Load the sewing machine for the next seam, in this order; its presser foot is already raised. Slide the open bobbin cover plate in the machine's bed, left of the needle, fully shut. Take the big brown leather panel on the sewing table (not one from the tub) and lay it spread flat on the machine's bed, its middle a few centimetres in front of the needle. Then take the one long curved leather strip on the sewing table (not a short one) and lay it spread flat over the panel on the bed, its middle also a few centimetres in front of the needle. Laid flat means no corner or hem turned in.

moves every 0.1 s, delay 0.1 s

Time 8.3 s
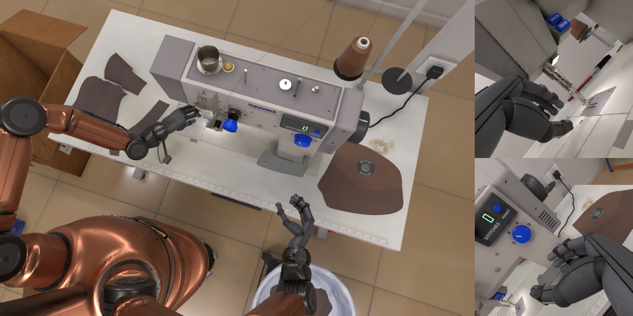C575 R530703271450516585581544540040t513513604i518566605m503565605r490566602e489626208 L464752349556571542443570457018t513476605i518445606m503446605r490445602e370683321

R496550479473491498500e510507498
R501550474472492495500e511508500
R506548471472492492500e510509502 L499500500
R513544468472492488500e510509502
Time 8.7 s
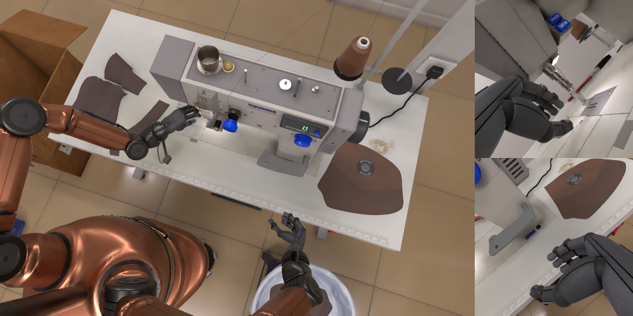C575 R528726262440547565577556530040t513513604i518566605m503565605r490566602e494630208 L464752349556571542443570457018t513476605i518445606m503446605r490445602e370683321

R520539467474491484500e511509502
R528533469476491481500e511510502
R534528473479491479500e511511503
R539520479482490477500e510511503
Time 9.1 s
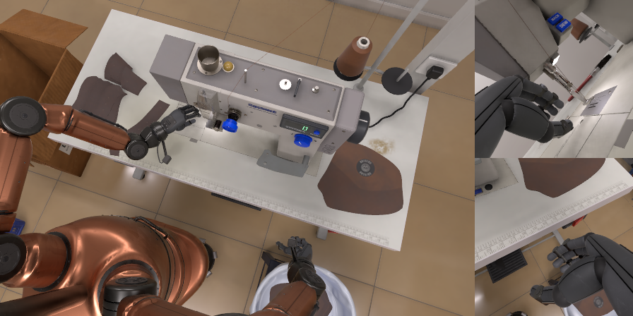C575 R536745247447578534585549520040t513513604i518566605m503565605r490566602e498634208 L464752349556571542443570457018t513476605i518445606m503446605r490445602e369683321

R540513486486489475500e510510503
R541507494490488474500
R539502502494487475500e510511503
R536498510497486476500e509511503
